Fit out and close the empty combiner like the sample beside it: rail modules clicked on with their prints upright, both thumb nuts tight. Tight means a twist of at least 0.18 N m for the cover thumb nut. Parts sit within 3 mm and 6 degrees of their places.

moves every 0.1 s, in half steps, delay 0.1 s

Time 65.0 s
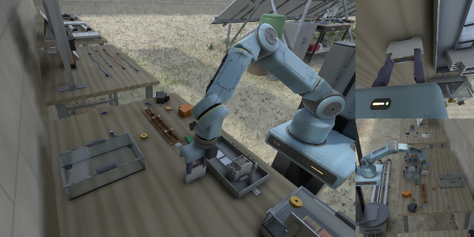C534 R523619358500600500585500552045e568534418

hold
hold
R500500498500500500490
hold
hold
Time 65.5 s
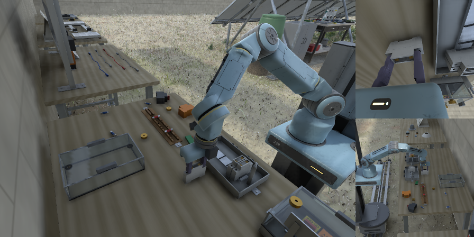C534 R523619358500600500585500552044e568534418

hold
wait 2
R500492500
R502480502
R507462505
R519448509
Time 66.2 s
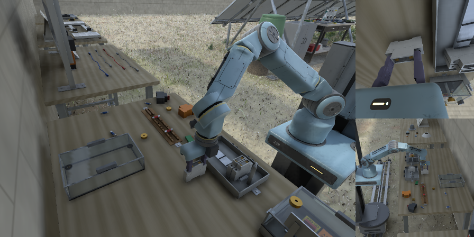C534 R524613359500600500585500552044e569531419

R546436517
R571434528
R588452537498500500500e560434547
R597478538e560442549
R599498539e557450539
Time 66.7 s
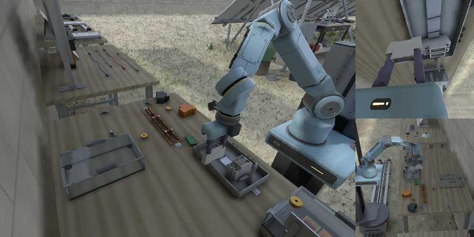C534 R543601366500600499585501552044e584515429

R592512536e548460529
R559534525
R529552512498498498500
R508552501
R502538500500500500500
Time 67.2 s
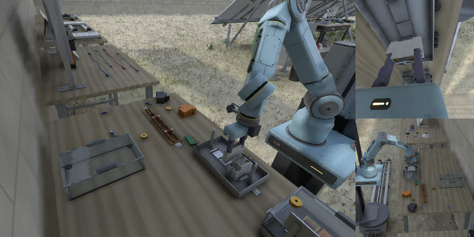C534 R556611372501600499585500553044e587512432

R500520500
hold
hold
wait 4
R500500498
R503504494
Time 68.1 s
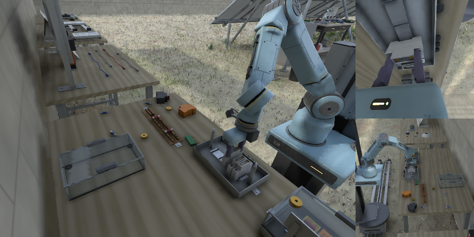C534 R556613372500600499585500553044e586513431

R503506492
R505508493500500498500
R505508493
R503508494
R500510498
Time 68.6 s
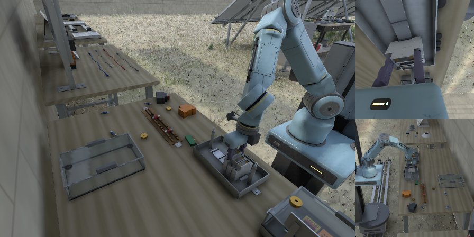C534 R557615370501600499585499553044e584514429

R500510500
R500512500
hold
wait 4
R500512500
R500518500501502496500
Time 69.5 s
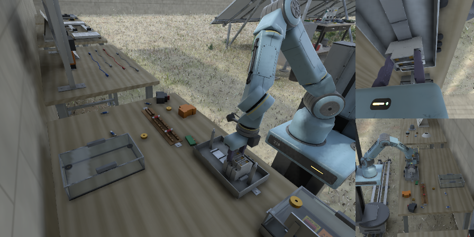C534 R557616370500600499585500553044e584514429

R500520500
R502524500503500494500
R502524500
R502528500
hold
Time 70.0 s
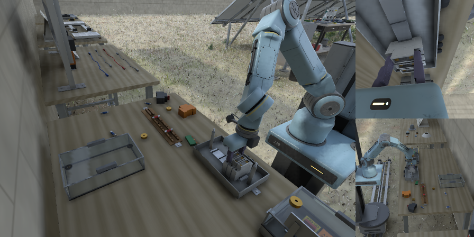C534 R557617370501600499585500553044e583515428

hold
R502520500
R502514500503502496500
R502506500500502498500
R502498500500500500500
hold
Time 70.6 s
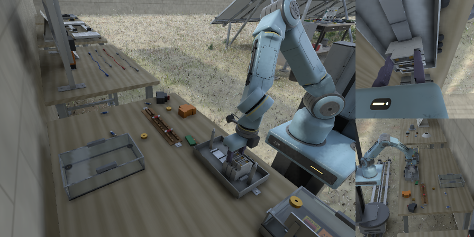C534 R557617370501600499585500553044e584515429

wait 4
R500500500
hold
hold
hold
R500500500500500500510
R500500500500500500509
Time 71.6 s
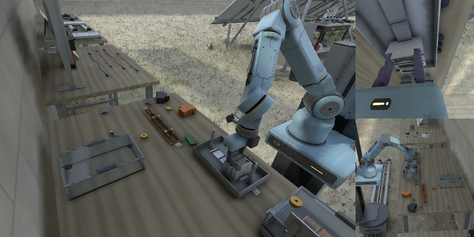C534 R557617370501600499585500553053e583515429

hold
hold
R500500500
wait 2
R502492502
R506482503
R504468503
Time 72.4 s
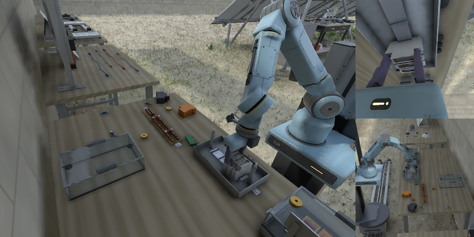C534 R558615370501600499585500553054e585513429

R500460500
R500458500497502504500
R500462500495502509500
R498468500491500517500
R494474497489500521500
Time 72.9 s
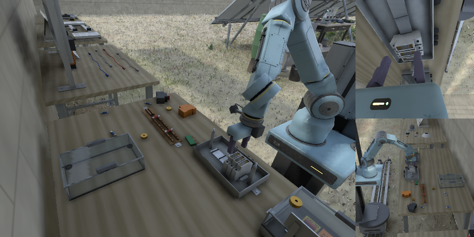C534 R558606370496600496585506552054e593507431

R496480497489500519500
R498488498492500515500
R500494498
hold
hold
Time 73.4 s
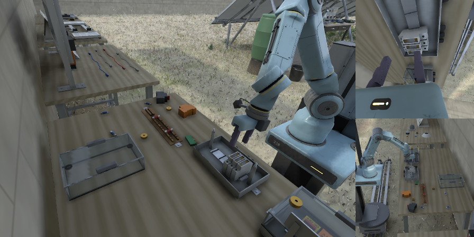C534 R557602370483598489584520551054e599503432

hold
B500499500
B500492500
B501479500
R497500504 B501465500
B500453500
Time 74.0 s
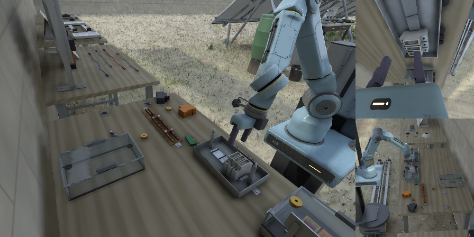C534 R552602376483598489584520551054e595503438

B500446500
B500443500
B500445500
B500452500
B500462500
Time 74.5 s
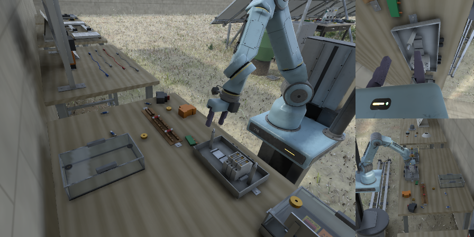C534 R537602401483598489584520551054e580503463

B500476500
hold
hold
hold
hold
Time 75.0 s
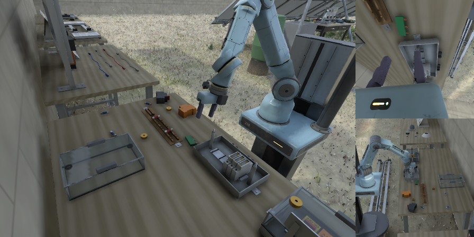C534 R534602406483598489583520551054e577503468

hold
hold
R495500507496514499503
R489500519492528499500
R484500530488544496500
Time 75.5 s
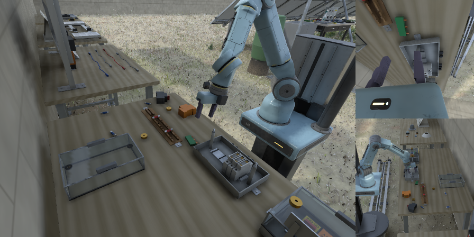C534 R533602408482598488588521542057e578502469

R479500535485558494500
R476500543482568487500
R475500547479574481500
R475500549477576476500
R475500547477576474500
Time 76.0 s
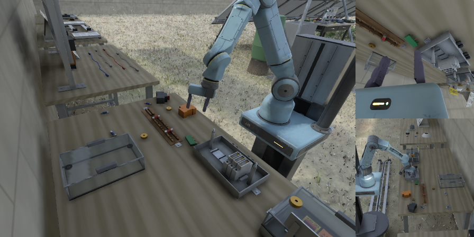C534 R526602421487597480596507472057e579502475

R473500547480576471500e490516543
R473500547482574469500e488518543
R475500547483572467500
R477502545485572465500
R475506547487572462500
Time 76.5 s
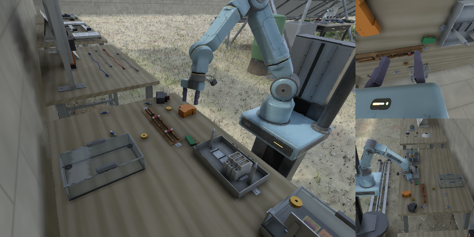C534 R519602433500595469552474419057e576506486

R475506547488570460500
R477508545488566458500
R480512543491564454500
R478518541491560450500
R480520540492558446500e457546528
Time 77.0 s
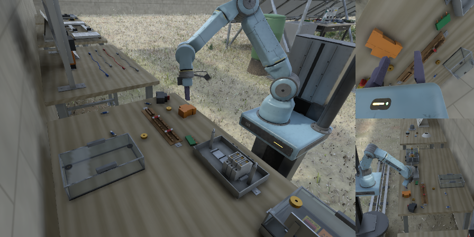C534 R513605444515589457488458410057e569514492

R480524540494554443500e454554528
R482528540495550439500
R485530534495544439500
R485528532496538441500
R486526526499530449500
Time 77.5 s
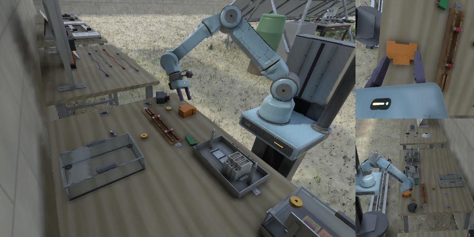C534 R508611454538572442432479430057e556530497

R489522523500524458500
R493516517501518466500
R496510514501512476500
R497504506
R500502500498500498500
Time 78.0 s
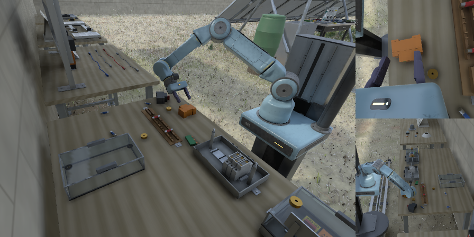C534 R506615458547560436420500441057e550539498

hold
R500500500500500500500
hold
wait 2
R498514500
R498528500
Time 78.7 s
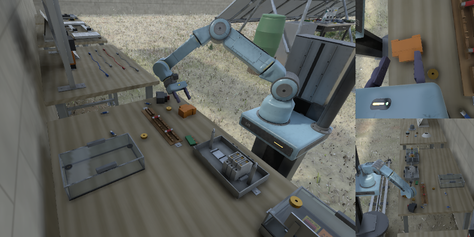C534 R506616458548560436420500440057e550540499

R498536500
R500534498
R502530498
R502524500
R502518500e497514510
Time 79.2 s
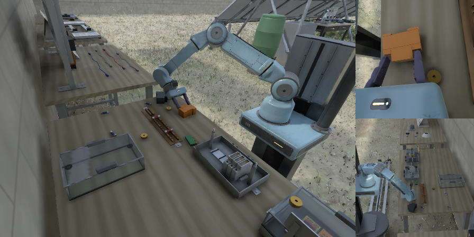C534 R506625458548560436420500440057e547545499

R500512500e499510510
R502508500e499504504
R500502500
R500500500
R500500500500500500481
R500500500
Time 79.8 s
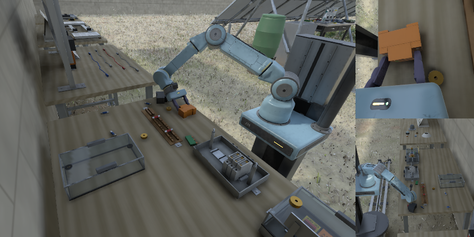C534 R507627458548560436420500440056e547546500

hold
hold
hold
hold
hold
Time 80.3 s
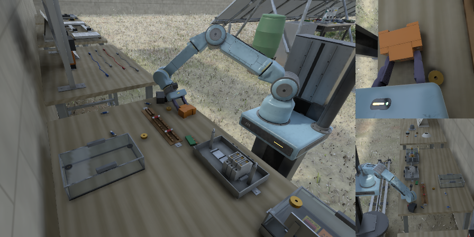C534 R507627458548560436420500440045e547546500

R500500500500500500490
hold
hold
hold
hold
R500490500
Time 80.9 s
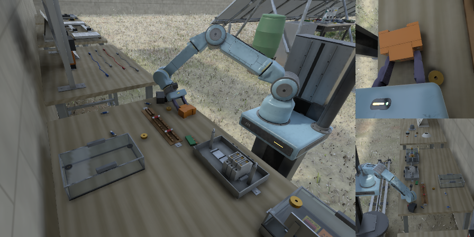C534 R507627458548560436420500440044e547546500

R500478498498500502500
R505464493495496509500
R508454487491488521500
R516446474484476538500
R524446463480466556500
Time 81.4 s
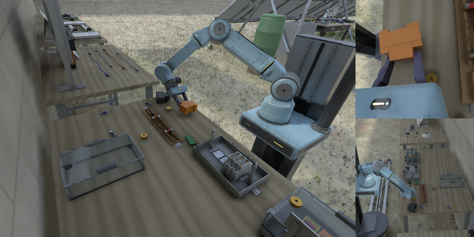C534 R509615453542564436430477432044e552537501

R529450456477460563500
R529456454478456568500
R527468453480454568500e546462519
R527476453482452568500
R527486455486452569500
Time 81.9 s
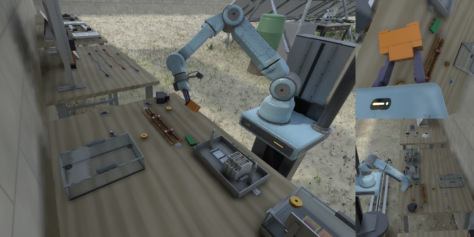C534 R516607442527572437484438423044e564525504

R529492454488450571500
R529498454490450569500
R529504452494446570500
R529508452496446568500
R529512454498446568500
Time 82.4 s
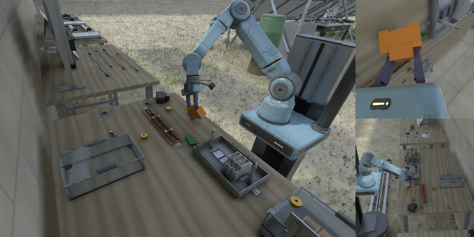C534 R525608428506579439566451443044e570522508

R526518457503450565500
R526520457505452561500
R524518463505460551500
R518518470504468541500
R513518482504476529500
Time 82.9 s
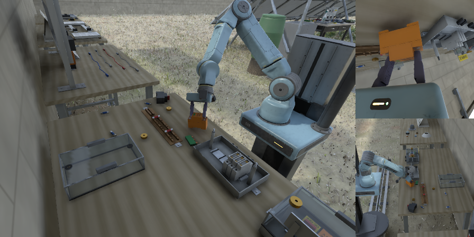C534 R531613419490580441596491472044e569519503

R508518487503484519500
hold
hold
hold
R500500500
hold
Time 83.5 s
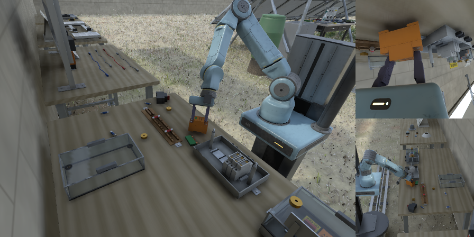C534 R532615418488580441598499479044e568519501

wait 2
R500502500
R500506500
R500508500
R500508500
R500508500
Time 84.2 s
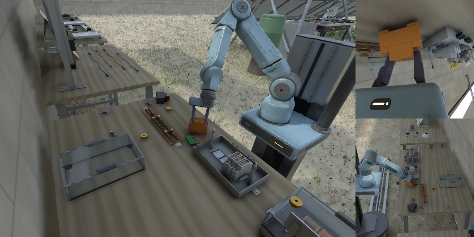C534 R532617417488580441598499479044e567520500

R500508502
R500508502
R500508500
R500500500
hold
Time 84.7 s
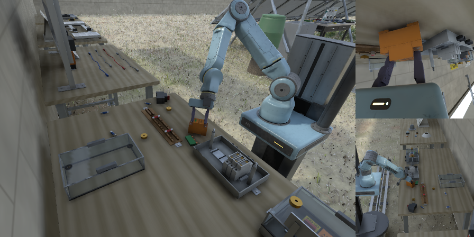C534 R531618418488580441598499479044e566521500

hold
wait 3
R500500498500500500510
hold
hold
hold
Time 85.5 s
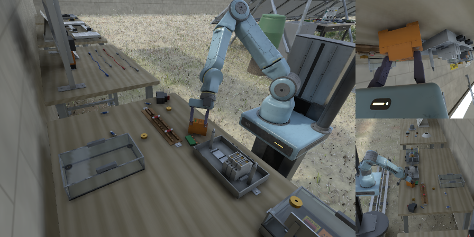C534 R532618417488580441598499479054e566521500

hold
R502502500506500499500
R504502499515500496500
R505502497525498494500
R502504500535498493500
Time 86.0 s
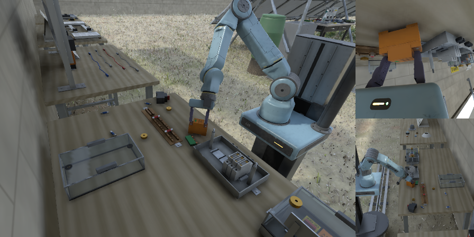C534 R532619417491588452598499480054e567516492

R500504500544500492500
R500502500546500492500
R498502500544500492500
R498502502542500492500
R496500501537500493500
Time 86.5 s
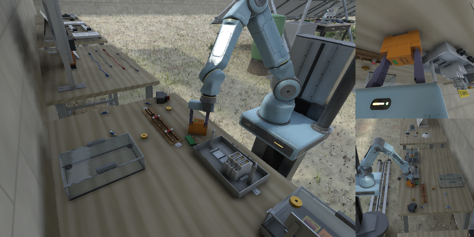C534 R532619417497599486598500479054e570507464

R496500499529498494483
R498502502517498496500
R500502502508500499500
hold
hold
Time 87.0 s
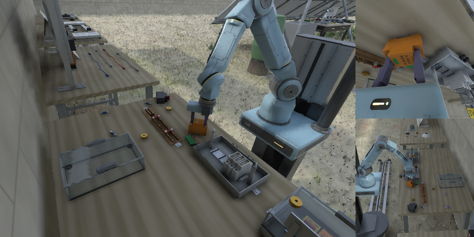C534 R532619417500600501598501480045e570507456

hold
R500500500500500500490
hold
hold
hold
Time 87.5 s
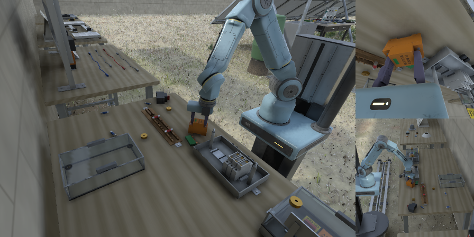C534 R532619417500600501598500480044e570507456

hold
R500490500
R500478498
R503458492500496500500
R506440485500490500500
R514420472500484500500
R522408457500476500500
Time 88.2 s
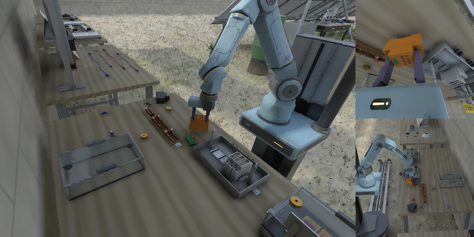C534 R533609415500600501599500484044e578502457

R529412442500468500500
R534424432500460500500
R538450423498456500500e512494486
R543474415498454500500
R543500411498450500500
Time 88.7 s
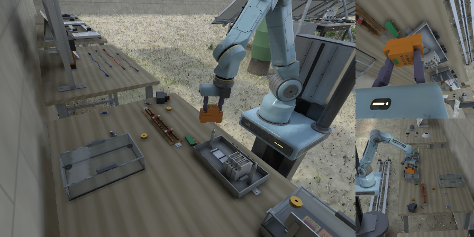C534 R542589397500600499598500519044e585498453

R543520413498452500500
R534550430498462500500
R526576449498472500500
R514582474500486500500
R507572491500494502500
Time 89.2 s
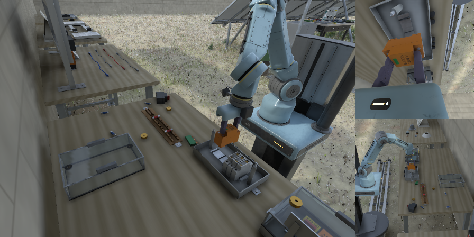C534 R552604379501600499585500552044e575506442

R502556498498498502500
R500540500
R500522500
hold
hold
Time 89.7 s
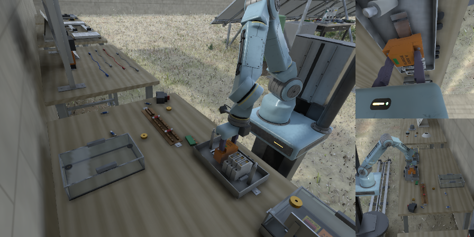C534 R552613378500600499585501553044e571509439

hold
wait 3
R500500498
R503502494502500500500
R503504492
R505504493
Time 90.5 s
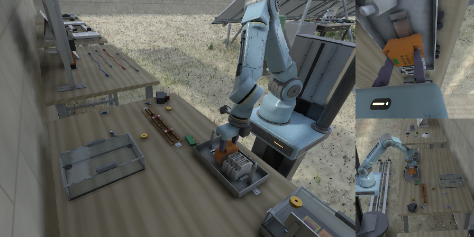C534 R553614378500600499585500553044e571510438

R505506493
R503508492502500500500
R501508496
R500508498
R502510500
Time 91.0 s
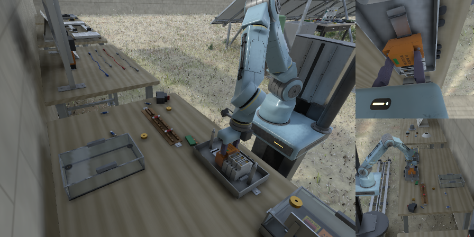C534 R553616376500600500585500553044e570511435

R500510500
R500504500
hold
hold
R500502500
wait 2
R500506500500500498500
R500510500e486512502
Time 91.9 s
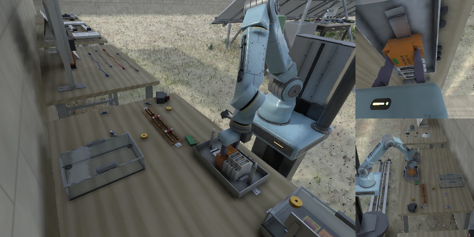C534 R553617376500600500585500553044e569511435

R500514500501500496500e484514500
R500518500e486514496
R502522500503500496500
R502526500
R502530500503498492500
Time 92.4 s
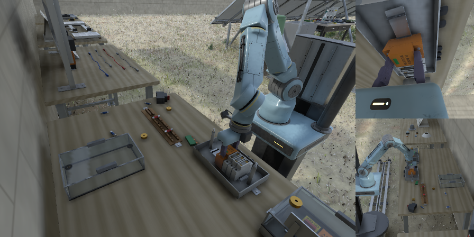C534 R553617376499600500585500553044e569512435

R502534500
hold
hold
R500524500503500494500
R500514500503500496500
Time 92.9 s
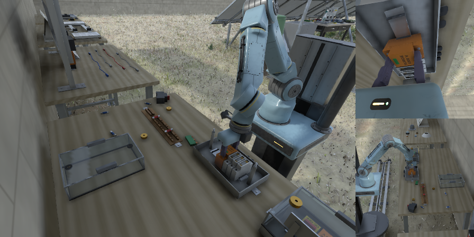C534 R553617376500600500585500553044e568512435

R500506500500498498500
R500498500
R500496500
R500496500500498500500
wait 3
R500498500500500500500
